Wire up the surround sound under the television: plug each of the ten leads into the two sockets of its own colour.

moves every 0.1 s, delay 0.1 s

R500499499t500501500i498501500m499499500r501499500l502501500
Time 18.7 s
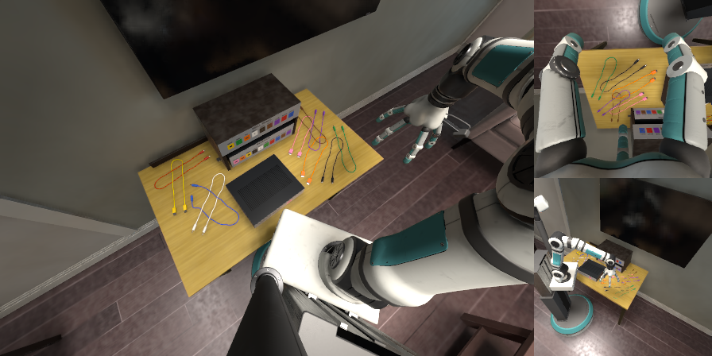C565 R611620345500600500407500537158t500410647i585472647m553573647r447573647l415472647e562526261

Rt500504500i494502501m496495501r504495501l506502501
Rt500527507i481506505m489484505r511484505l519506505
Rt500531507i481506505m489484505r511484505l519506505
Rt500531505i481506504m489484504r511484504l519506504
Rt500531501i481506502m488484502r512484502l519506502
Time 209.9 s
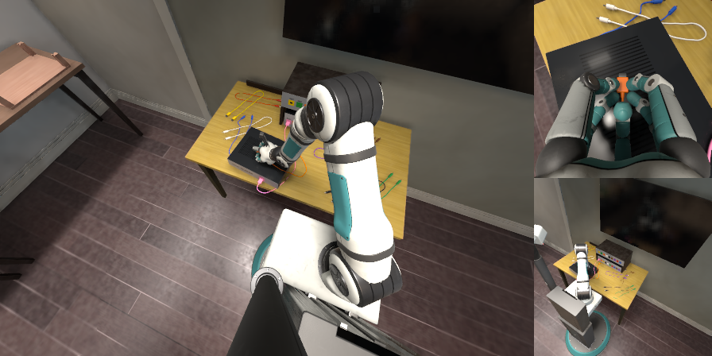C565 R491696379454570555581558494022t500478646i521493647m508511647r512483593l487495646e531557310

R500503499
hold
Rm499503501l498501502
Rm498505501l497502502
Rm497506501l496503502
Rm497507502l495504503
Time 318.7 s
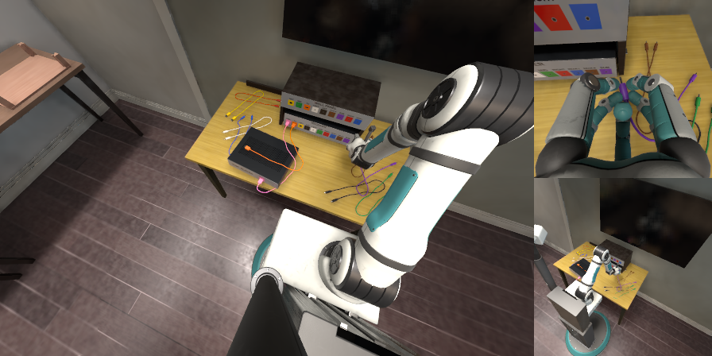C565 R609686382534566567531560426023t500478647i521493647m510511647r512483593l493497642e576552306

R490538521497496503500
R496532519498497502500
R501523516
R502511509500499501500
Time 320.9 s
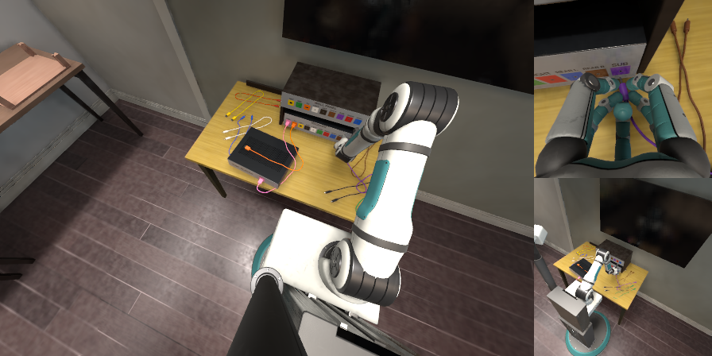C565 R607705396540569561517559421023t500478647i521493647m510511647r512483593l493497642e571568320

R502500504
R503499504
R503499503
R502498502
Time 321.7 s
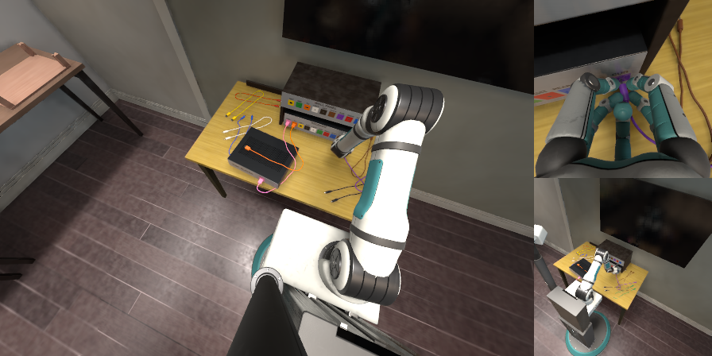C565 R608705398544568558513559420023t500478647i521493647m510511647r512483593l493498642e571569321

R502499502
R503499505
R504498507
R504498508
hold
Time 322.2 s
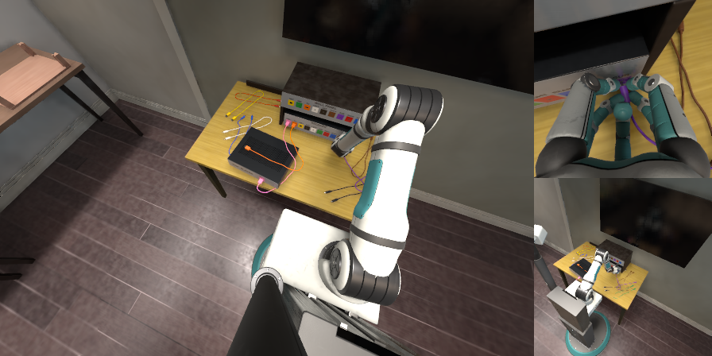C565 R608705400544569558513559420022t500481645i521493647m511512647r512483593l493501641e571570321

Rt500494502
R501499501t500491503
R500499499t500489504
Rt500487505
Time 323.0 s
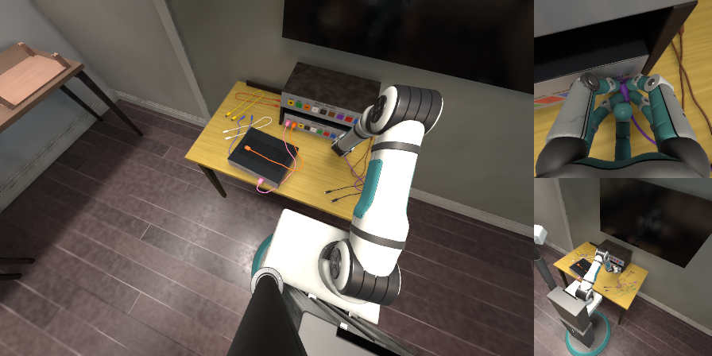C565 R608705400544568558513559420023t500478646i521493647m512510647r512483593l494499641e571570321

Rt500500501m495506500l492498501
Rt500501500m493508499l492498500
Rt500502500m491510498l492498500
R500499499m493507498l492497500
Rt500499500m497501498l493497502
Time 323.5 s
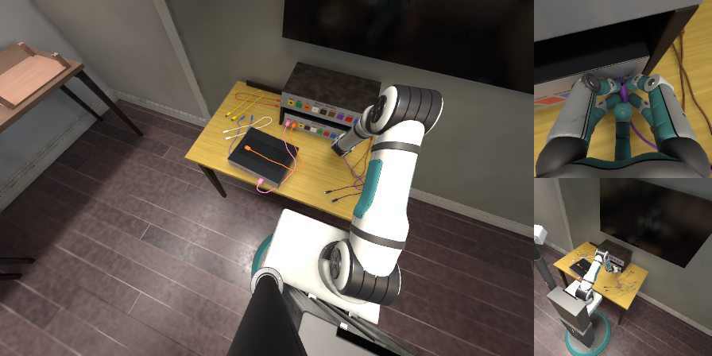C565 R608705401544568558513559421024t500481645i521493647m506519646r512483593l486497641e571570321

Rt500497500m502493500l497499502
Rt500497501m507487500
Rm506486500
Rt500497502m506486499
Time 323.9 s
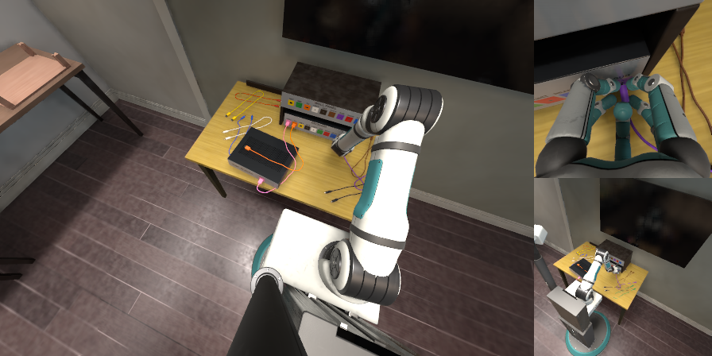C565 R608705401544568558513559420023t500479646i521493647m509514647r512483593l482495643e571570321

Rm504489499
Rm500495499
Rm496504499
Rm495507500
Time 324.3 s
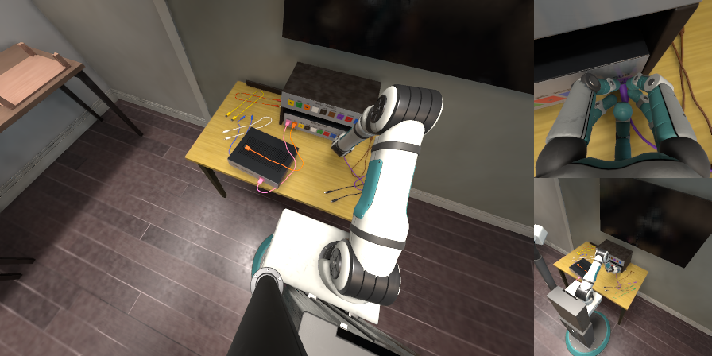C565 R608705401544568558513559421022t500479646i521492647m514504647r512483593l482496643e571570321

Rt500497500m495512500
Rm494514500
Rt500498500m494514499
Rm495511499
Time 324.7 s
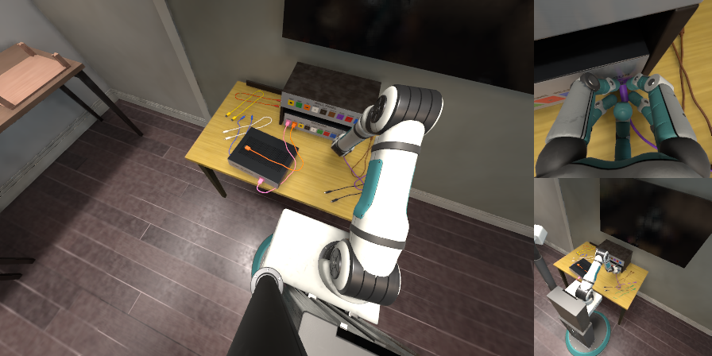C565 R608705401544568558513559421026t500478646i521493647m508518647r512483593l482496643e571570321

Rt500500501m499500500
Rm503492501
Rt500501501m504490501
R500499497500496500500m504489500
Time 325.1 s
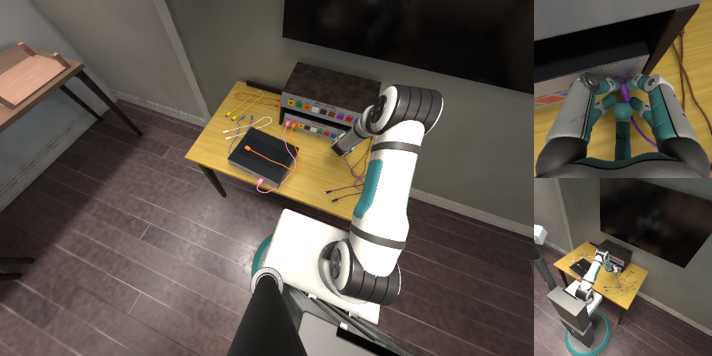C565 R608705401544568558513559421026t500478646i521493647m507520647r512483593l482496643e571570321

R499500493499490500500t500501500m504487498
R499500489499485501500t500499500m503486497
R499500488500484501500m501489496
R498499491500487501500m497496497
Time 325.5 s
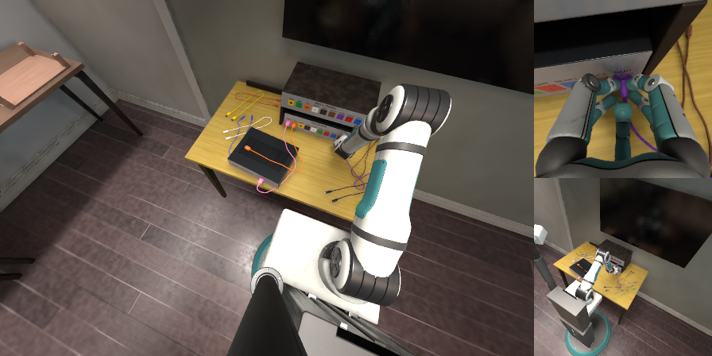C565 R608705398534569564526559423022t500479646i521493647m513506646r512483593l482496643e576568318

Rm495505499l501500501
R500500498m497508501l502500502
R500500499500500500500m499508502
Rm500509503l502500502
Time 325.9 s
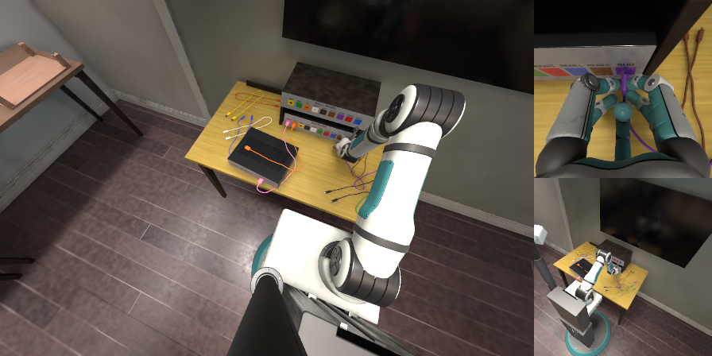C565 R607706397528569566532558425021t500478647i521493647m509509645r512483593l483496644e577568318

Rm500504502
Rm500501501
hold
Rm492487493l513504494
Rm491487491
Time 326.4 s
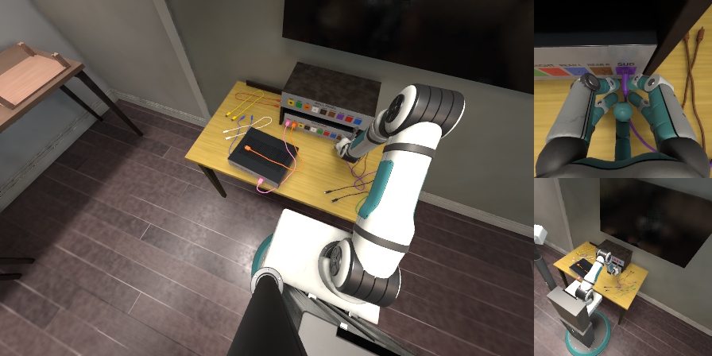C565 R607706397528569566532558425024t500478647i521493647m509514647r512483593l484496646e577568318

Rm491487491l513504493
Rm491487489l513504493
Rm490488489l513504491
Rl513505491
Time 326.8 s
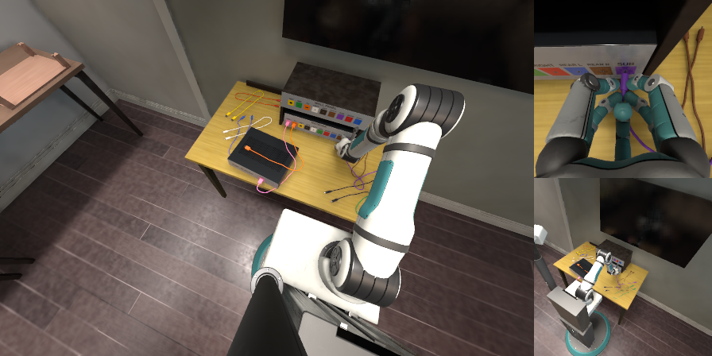C565 R607706396528570566532558425019t500478647i521493647m507506644r512483593l493497642e577568318

Rl511506492
hold
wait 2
R503498500
R505498501
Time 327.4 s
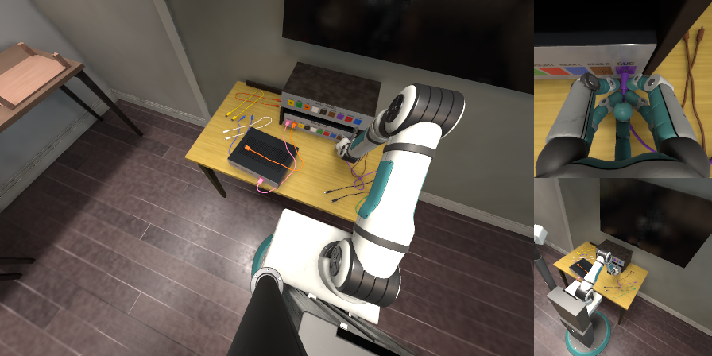C565 R607706396528570566532558425019t500478647i521493647m507506643r512483593l494496642e577568318

R505498503
R504498506
R505497509
R505496510
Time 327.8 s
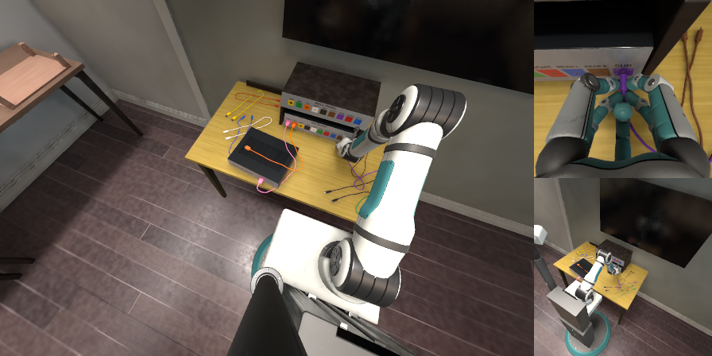C565 R608705398528570566532558425019t500478647i521493647m506507643r512483593l493498642e578568318

R505495510l512503492
R505494509m491486489l513502492
R504495508
Rm492485489l514501492
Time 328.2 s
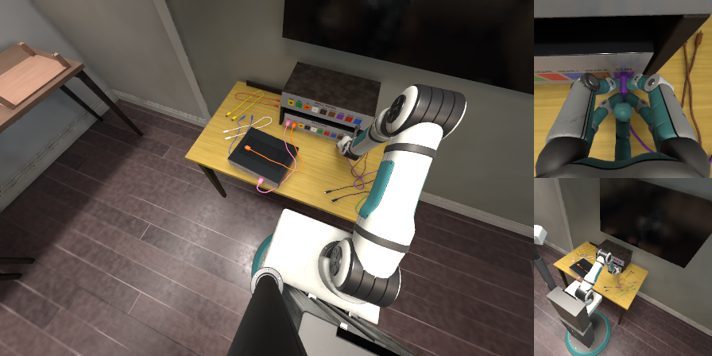C565 R609705399528570565531558425020t500478647i521493647m505510643r512483593l491500642e578568318

hold
hold
hold
hold
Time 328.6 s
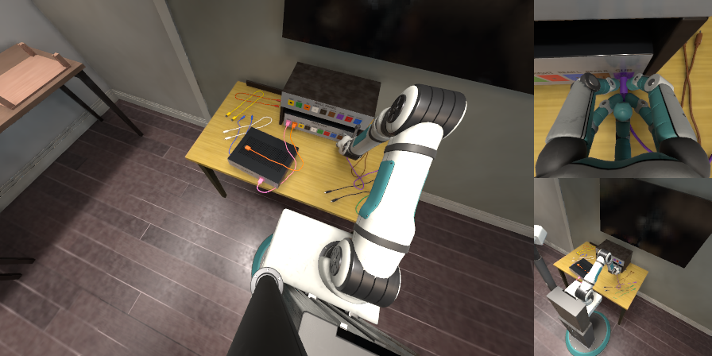C565 R609705399528570565531558425020t500478647i521493647m505510643r512483593l491500642e578568318

hold
hold
hold
hold
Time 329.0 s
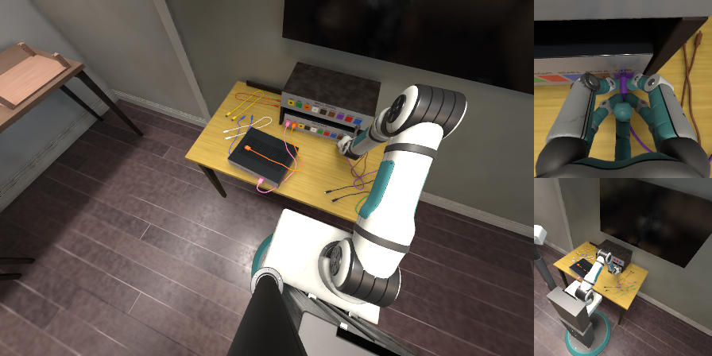C565 R609705399528570565531558425020t500478647i521493647m505510643r512483593l491500642e578568318

hold
hold
hold
hold
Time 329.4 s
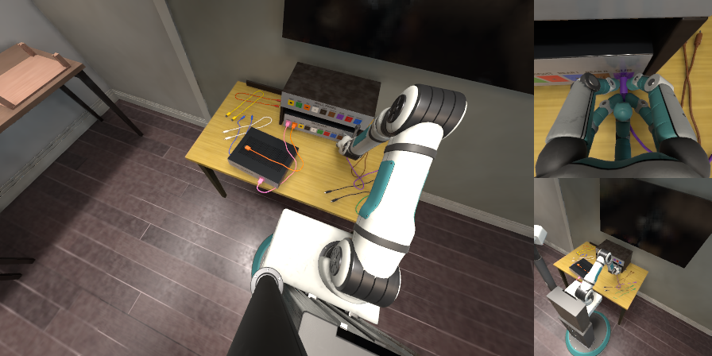C565 R609705399528570565531558425020t500478647i521493647m505510643r512483593l491500642e578568318

hold
hold
hold
hold
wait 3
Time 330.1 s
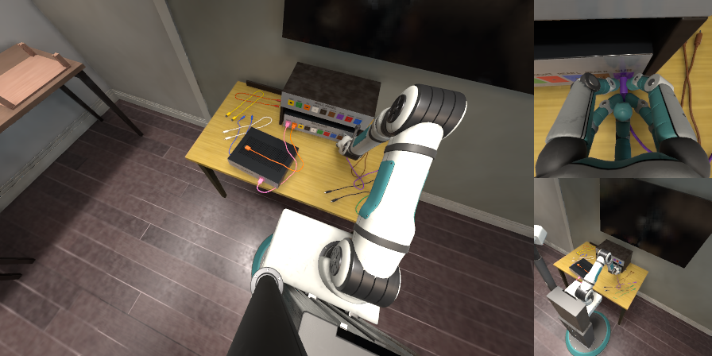C565 R609705399528570565531558425020t500478647i521493647m505510643r512483593l491500642e578568318

R502496508
R503496511
R505496514
hold
hold
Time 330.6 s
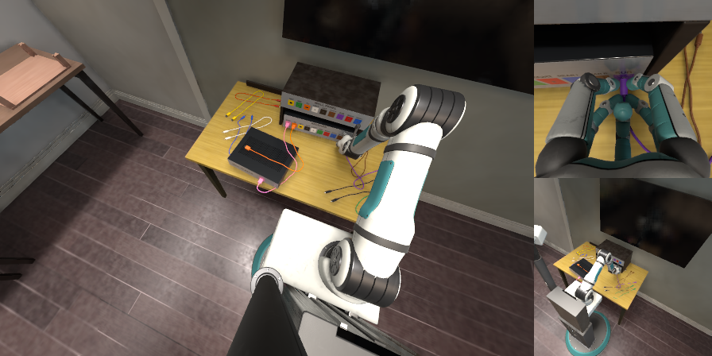C565 R609705401528571565531558424021t500478647i521493647m504511643r512483593l491501642e578568319

hold
hold
hold
hold
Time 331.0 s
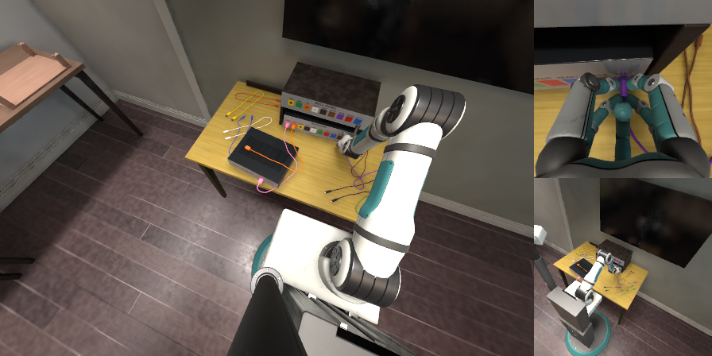C565 R609705401528571565531557424021t500478647i521493647m504511643r512483593l491501642e578568319

hold
hold
hold
hold
